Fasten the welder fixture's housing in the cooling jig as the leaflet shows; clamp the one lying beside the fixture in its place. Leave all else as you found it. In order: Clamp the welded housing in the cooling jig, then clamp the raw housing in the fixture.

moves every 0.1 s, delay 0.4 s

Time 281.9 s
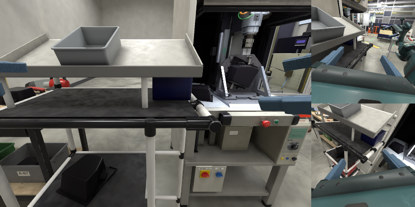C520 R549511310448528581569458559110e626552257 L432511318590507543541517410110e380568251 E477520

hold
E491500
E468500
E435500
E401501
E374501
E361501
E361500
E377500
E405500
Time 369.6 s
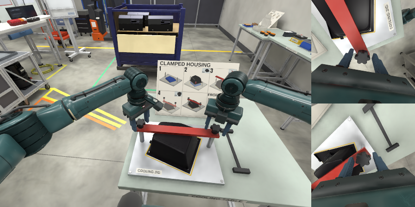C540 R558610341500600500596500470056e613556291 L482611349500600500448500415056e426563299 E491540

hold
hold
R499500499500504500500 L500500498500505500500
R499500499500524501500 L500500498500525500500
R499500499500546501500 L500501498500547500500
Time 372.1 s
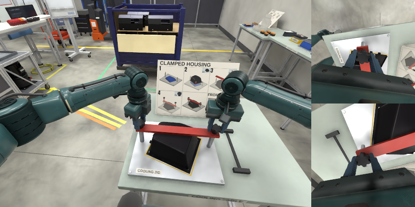C540 R558611341500600500410500543037e612562290 L481611349499600499563501578037e425553300 E491540

R498500498500559500500 L501501496500562499500e499498501
R498500499500556500500 L501501496500558499500
R498500499500536500500 L501501496499537499500
L501501496499515499500
R498500499500502500500
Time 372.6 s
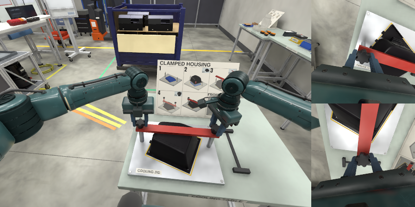C540 R558611341500600500496500600037e611564289 L481611349499600500598501480037e425551301 E491540

hold
hold
R498500499500499500519 L500501496499501499519
hold
hold
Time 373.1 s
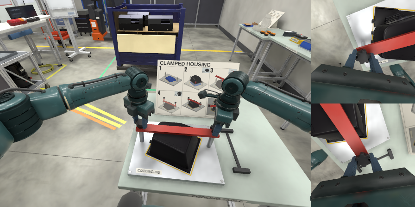C540 R558611341501600500539500592037e611565289 L481611349499600501581501441037e424551301 E491540

L500500500500501500500
R500500500500496500500 L501500500500497500500
R500500500500477500500 L501500500500477500500
R500500500500456500500e502493501 L500500500500456500500
R500500500500445500500 L500500500500445500500
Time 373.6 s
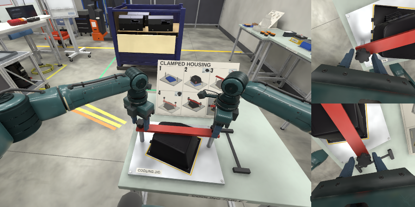C540 R558611341501600500538500592056e611565290 L482611349500600500580500440056e424551301 E491540

R500500500500443500500 L500500500500443500500e500501500
R500500500500442499500 L500500500500442500500
R501500500500442499500 L500500500500442500500
R500499500500442500500 L500500500500443500500
R500500500500443500500 L500500500500443500500e501502500
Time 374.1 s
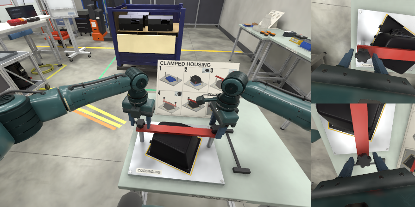C540 R558611341500600500476500597056e612563290 L482611348499600500600501499056e424552301 E491540

R500500500500443500500 L500500500500443500500
R500500500500443500500 L500500500500443500500
R500500500500443500500 L500500500500443500500
R500500500500443500500e501494501 L500500500500443500500e500502500
R500500500500443499500 L500500500500442500500
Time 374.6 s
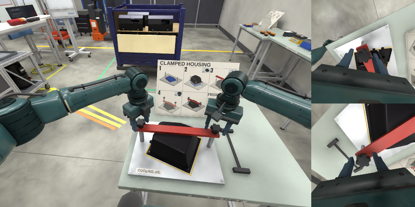C540 R558611341501600500404501527056e612561290 L482611348499600500551500586056e424554301 E491540

R500500500500442499500 L500500500500442500500
R500500500500442500500 L500500500500443499500
R500500500500443500500 L500500500500443499500
R501500500500443500500 L500500500500443500500e501504499
R500500500500442500500 L500500500500442500500
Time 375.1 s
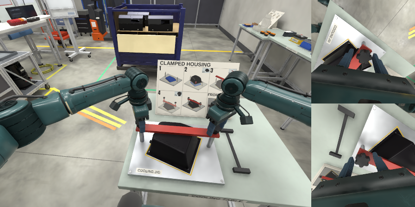C540 R558610341501600500428501430056e612559291 L482611349499600500450499587056e425556300 E491540

R500500500500443500500 L500500500500442500500
R500500500500447500470 L500501500500447500470e501504499
R500500500500465500500 L500500500500466500500
L500500500500487500500
L500500500
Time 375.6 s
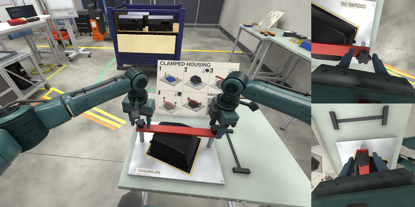C540 R558611341500600500524500403056e613558291 L482611348499600500400499501056e425560300 E491540

hold
hold
R500500500500504500500 L500500500500504500500
R500500500500523500500 L500500500500525500500
R500500500500544500500e500500500 L500500500500547500500
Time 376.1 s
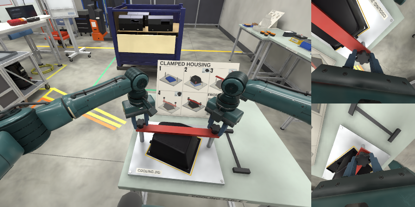C540 R558611341500600500561500421037e613558291 L482611348499600500408499461037e426560300 E491540

R500500500500555500500 L500500500500559500500
R500500499500556500500 L501500500500560500500
R500500499500557500500 L501501500500561500500e500493502
R500500499500557500500 L502501500500561500500
R500500498500557500500 L502501500500561500500
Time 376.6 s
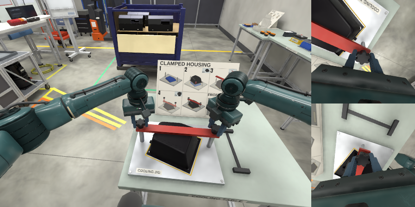C540 R558611341500600500523500403037e613558291 L481611348499600500400499505037e425559300 E491540

R500500498500557500500e501501499 L503501499500561500500
R500500498500557500500 L503501499500561500500
R500500497500557501500 L504501498500561500500e502493502
R499500497500557501500 L504501498500562500500
R499500497500557501500 L504500497500562500500
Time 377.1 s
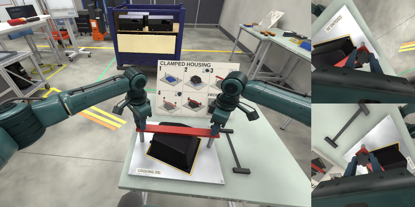C540 R558611342501600500428501431037e612560290 L481611349500600500460500591037e424556300 E491540

R499500497500557501500 L504500496501562500500
R498500497500556501500 L504500496501561500500
R498500497501557501500e500502499 L503500495500562500500e500495501
R498500497501557501500 L503500495500562500500e500494501
R497500497501557501500 L502500494500562500500e500496501
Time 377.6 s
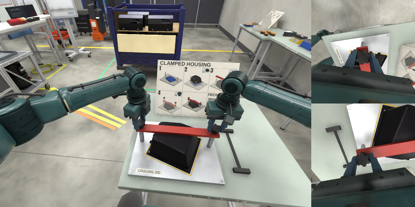C540 R558611341501600500404501527037e612561290 L481611349500600500563500578037e424553300 E491540

R497500498501557501500 L502500494500559500500e499498500
R497500498501558501500 L501500494500538500500
R497500498501555501500 L500500494500516501500
R497500499501536501500
hold
